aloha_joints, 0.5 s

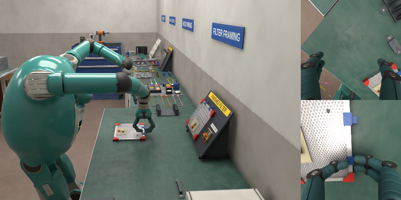R joints 102 14 -99 68 -80 66 -107, 464 82 22, 0 0 -100, 100 0 0, 10, tips 0 -13 130, 12 14 131, -12 14 131. L joints 80 100 -85 115 -84 69 -12, 370 417 111, -1 0 -100, 71 -71 -1, 126, tips 0 75 145, 12 -74 146, -12 -74 147. Torso joints 474. Base. Camera 410 -1377 676, 6 95 -30, 100 -6 0
[1.403, 1.738, -1.479, 2.016, -1.469, 1.204, -0.212, 1.00, 0.000, 0.075, 0.145, 0.012, -0.074, 0.146, -0.012, -0.074, 0.147, 1.773, 0.239, -1.725, 1.188, -1.404, 1.151, -1.865, 0.08, 0.000, -0.013, 0.130, 0.012, 0.014, 0.131, -0.012, 0.014, 0.131, 0.474, 0.000, 0.000, 0.000]

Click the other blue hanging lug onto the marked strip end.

[1.405, 1.737, -1.477, 2.012, -1.467, 1.205, -0.215, 1.00, 0.000, 0.075, 0.145, 0.012, -0.074, 0.147, -0.012, -0.074, 0.147, 1.758, 0.212, -1.762, 1.151, -1.396, 1.117, -1.879, 0.00, 0.000, -0.008, 0.129, 0.012, 0.005, 0.131, -0.012, 0.005, 0.131, 0.473, 0.000, 0.000, 0.000]
